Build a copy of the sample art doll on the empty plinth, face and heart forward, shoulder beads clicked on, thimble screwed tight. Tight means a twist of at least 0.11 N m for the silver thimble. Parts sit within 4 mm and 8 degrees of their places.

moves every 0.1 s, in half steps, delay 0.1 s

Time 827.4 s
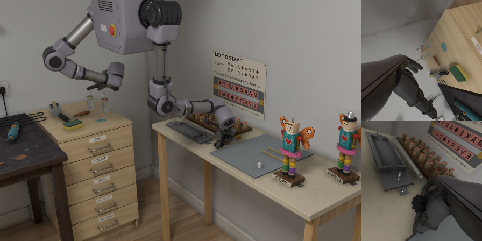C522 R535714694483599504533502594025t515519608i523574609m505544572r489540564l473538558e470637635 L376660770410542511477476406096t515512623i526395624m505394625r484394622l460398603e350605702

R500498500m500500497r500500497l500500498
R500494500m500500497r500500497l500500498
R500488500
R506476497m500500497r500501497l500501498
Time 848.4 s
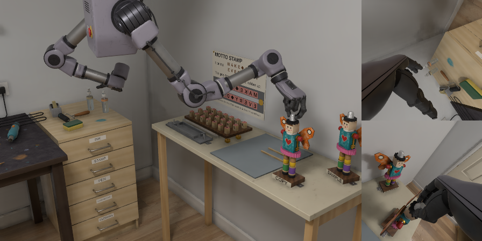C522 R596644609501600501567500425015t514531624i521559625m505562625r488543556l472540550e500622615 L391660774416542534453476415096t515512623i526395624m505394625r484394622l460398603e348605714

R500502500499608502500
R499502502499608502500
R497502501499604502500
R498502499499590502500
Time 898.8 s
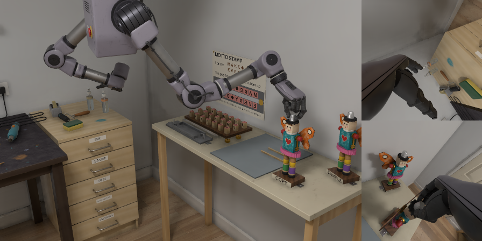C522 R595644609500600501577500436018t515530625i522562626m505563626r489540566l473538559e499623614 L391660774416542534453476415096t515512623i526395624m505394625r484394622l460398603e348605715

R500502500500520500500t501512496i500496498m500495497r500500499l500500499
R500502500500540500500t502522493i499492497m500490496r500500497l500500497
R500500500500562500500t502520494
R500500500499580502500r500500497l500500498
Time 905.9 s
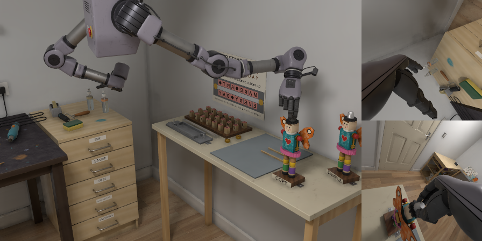C522 R595644609500600500467500406015t512531624i522560625m505561625r489540560l473538554e522597626 L391660774416542534453476415096t515512623i526395624m505394625r484394622l460398603e348605714

R499500502500514500500t508524491i499489496l500501498
R497500501r500501498l500501498
Rt509524491
hold
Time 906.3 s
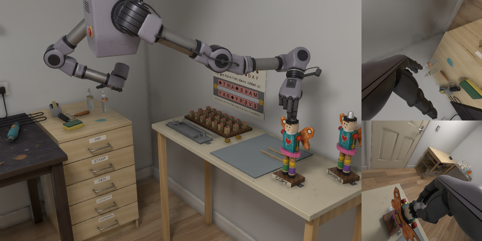C522 R595644609500600500458500409014t511531624i522559625m505561625r488542556l472539552e525593627 L391660774416542534453476415096t515512623i526395624m505394625r484394622l460398603e348605715

hold
Rt507517494i499492497m500491496r500501500l500501500
Rt502505499i500498499m500497499r500501500l500501500
Rt500499500i500501500m500501500r500499500l500499500
Rr500499500l500499500
R500502500t501500500i500501500m500501500
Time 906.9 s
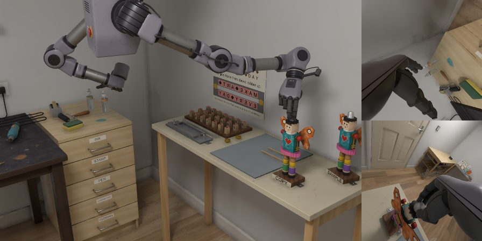C522 R595644609500600500458500409017t511530624i522560625m505562625r488543556l472540551e525593627 L391660774416542534453476415096t515512623i526395624m505394625r484394622l460398603e348605715

Rt501500500m500501500
Rt501497500i500503500m500503500
Rt502493500i501508500m500507500r500499503l500499503
Rt503493500i501511500m500507500r500499505l500499505
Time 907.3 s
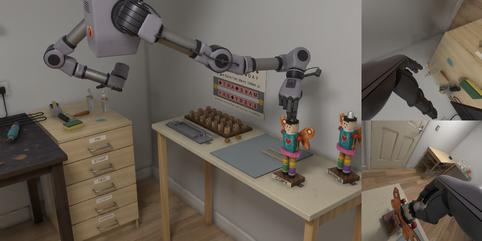C522 R595645609500600500458500409020t511528624i522563625m505564625r488542556l472539551e525592627 L391660774416542534453476415096t515512623i526395624m505394625r484394622l460398603e348605715

Rt502496500i501507500m500505500r500500507l500499505
Rt502499500i500502500r500499506l500499505
Rm500501500r500499505
hold
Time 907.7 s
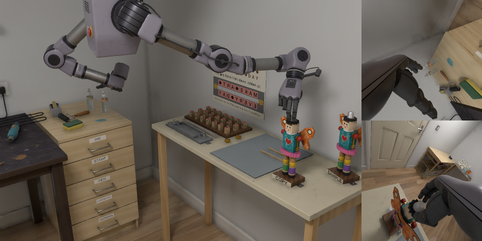C522 R595645609500600500458500409035t514522624i523572625m505571625r489541563l473538557e525592627 L391660774416542534453476415096t515512623i526395624m505394625r484394622l460398603e348605715

Rl500500501
Rt500501500i500499500m500499500
Rt500504500i500496500m500495500
Rt500508500i499492500m500492500
Rt500510500i499490500m500495500
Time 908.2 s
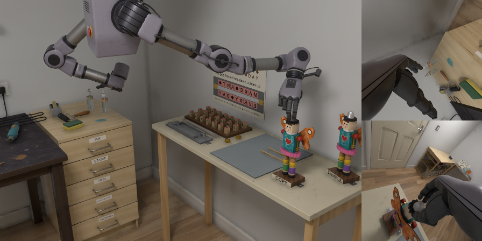C522 R595645609500600500458500409026t515526624i522567625m505567625r489540566l473537559e525592627 L391660774416542534453476415096t515512623i526395624m505394625r484394622l460398603e348605715

Rt500505500i500495500m500495500
Rt500499500i500496500m500496500
Rt501502499i500498499m500498499
Rt501508498i500496499m500498499r500500498l500500498
R502500501r500500497
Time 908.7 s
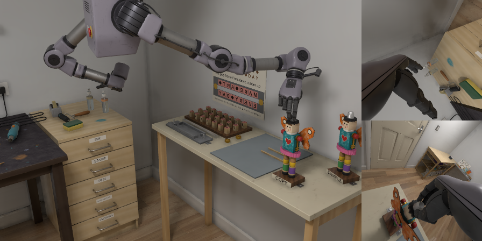C522 R595644609500600500458500409019t515528624i522562626m505562625r489540566l473537559e525592627 L391660774416542534453476415096t515512623i526395624m505394625r484394622l460398603e348605715

Rt500505499i500497499m500499500r500500497l500500497
Rt500505499i500496499m500498499r500500497
R500500500501496498500t501506499i500495499m500497499r500500497l500500498
R500500500500490500500t501507499r500500497l500500498
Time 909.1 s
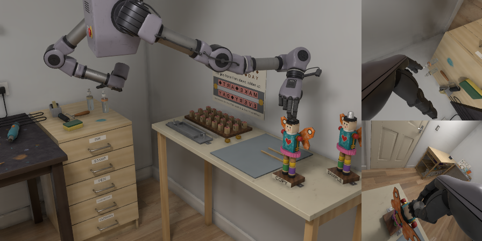C522 R595645609500600500457500409017t515530624i522563625m505562625r489540562l473537556e525592627 L391660774416542534453476415096t515512623i526395624m505394625r484394622l460398603e348605715

R498500499500488500500t501508498i500494498m500496499r500501497l500500498
R500500500500488500500t501509498r500501497l500501498
Rm500497499l500501498
R500500500
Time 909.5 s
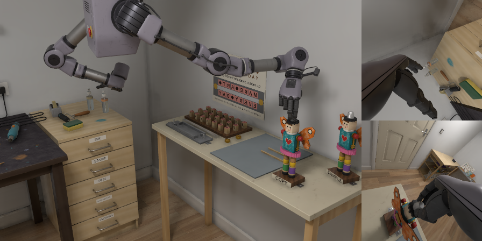C522 R595645609500600500465500406016t515530624i522562625m505561625r488541558l473538554e523596626 L391660774416542534453476415096t515512623i526395624m505394625r484394622l460398603e348605715

Rr500501499l500501498
hold
Rt500506498i500496499m500498499
Rt500502500i500499500m500499500l500500501
Rt500499500i500501500m500501500r500499501l500499501
hold
Rt500499500i500501500m500501500
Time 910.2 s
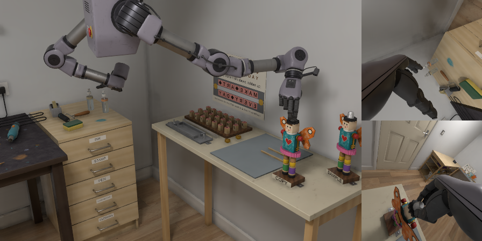C522 R595644609500600500465500406020t515528624i522564625m505563625r488541558l473538552e523596626 L391660774416542534453476415096t515512623i526395624m505394625r484394622l460398603e348605715

Ri500501500m500501500
Rt500497500i500503500m500503500
Rt500494500i501507500m500508500r500500502l500500502
R500496500t500491500i501509500m500511500r500499505l500499504
R500480500t500491500i501510500m500511500r500499506l500499505
R500460500r500500505l500500504
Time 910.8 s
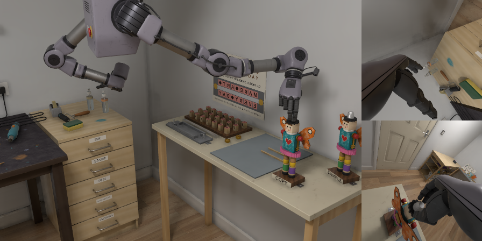C522 R595644609500600500465500406033t515523624i523570625m505570625r489540560l473538554e523596626 L391660774416542534453476415096t515512623i526395624m505394625r484394622l460398603e348605715

R503450499r500500503l500500503
R503464499r500500502
R502484501
Rr500500501
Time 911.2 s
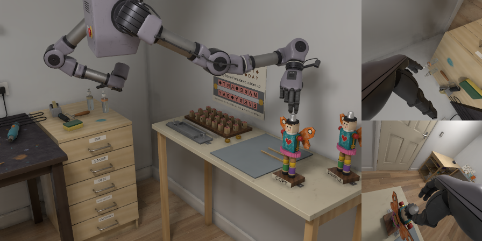C522 R596636609500600500465500406045t515517624i523577625m505577625r489540565l473537559e523595626 L391660774416542534453476415096t515512623i526395624m505394625r484394622l460398603e348605715

hold
hold
B499500500
B492500500
B479500500
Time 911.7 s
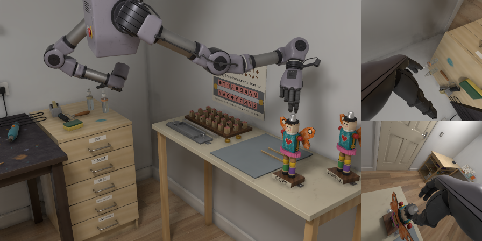C522 R595636609500600500465500406045t515517624i523577625m505577625r489540566l473537559e523595626 L391660774416542534453476415096t515512623i526395624m505394625r484394622l460398603e348605714

R497502498 B463500500
B449500500
B441500500
B440500500
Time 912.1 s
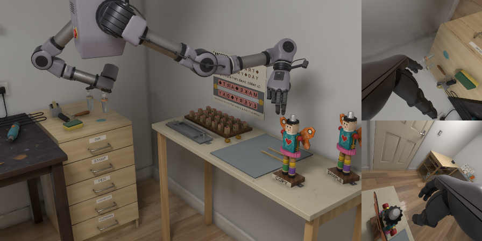C522 R576636602500600500465500406045t515517624i523577625m505577625r489540566l473537559e505595620 L372660767416542534453476415096t515512623i526395624m505394625r484394622l460398603e330605708

B442500500
B449500501
B458500501
B472500500
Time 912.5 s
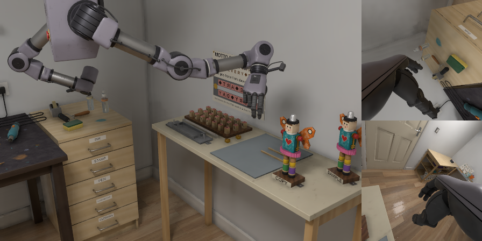C522 R555636595500600500465500406045t515517624i523577625m505577625r489540566l473537559e484595613 L351660760416542534454476415096t515512623i526395624m505394625r484394622l460398603e309605701

hold
hold
hold
hold
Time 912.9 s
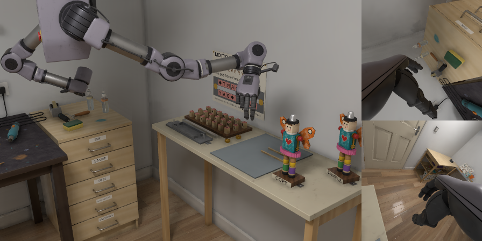C522 R553636595500600500465500406045t515517624i523577625m505577625r489540566l473537559e481595612 L349660760416542534453476415096t515512623i526395624m505394625r484394622l460398603e306605700

hold
hold
hold
hold
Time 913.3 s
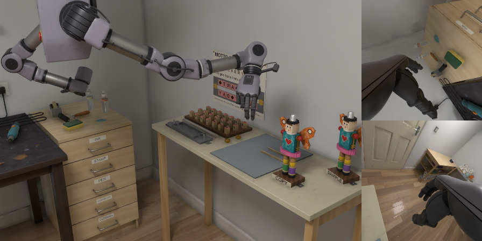C522 R553636595500600500465500406045t515517624i523577625m505577625r489540566l473537559e481595612 L349660760416542534453476415096t515512623i526395624m505394625r484394622l460398603e306605700

hold
hold
hold
hold
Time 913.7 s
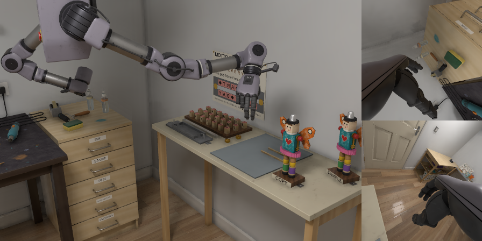C522 R553636595500600500465500406045t515517624i523577625m505577625r489540566l473537559e481595612 L349660760416542534453476415096t515512623i526395624m505394625r484394622l460398603e306605700

done
